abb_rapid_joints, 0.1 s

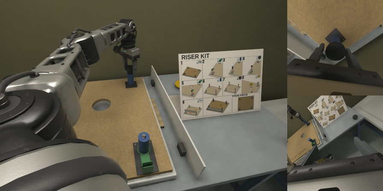R joints 92 108 -51 134 -45 66 0, 296 -258 1137, 52 62 -58, 63 -74 -22, 110. L joints 88 63 -83 39 -95 92 160, 461 614 904, 1 0 -100, -8 100 0, 63. Torso joints 348. Base. Head 50 38. Camera 95 66 1234, 51 60 -62, 77 -64 0
T_ROB_R: MoveAbsJ [91.9,108.2,-50.8,133.9,-44.8,66.2,0.1], vmax, fine, tool0;
T_ROB_R: g_MoveTo 110.0;
T_ROB_L: MoveAbsJ [88.2,62.7,-82.5,38.8,-95.1,92.3,160.4], vmax, fine, tool0;
T_ROB_L: g_MoveTo 63.4;
Set_torso [347.8];
Set_base [0.0,0.0,0.0];
Set_head [50.0,38.0];

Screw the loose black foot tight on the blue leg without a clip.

T_ROB_L: MoveAbsJ [88.2,62.8,-82.6,38.9,-95.1,92.3,160.3], vmax, fine, tool0;
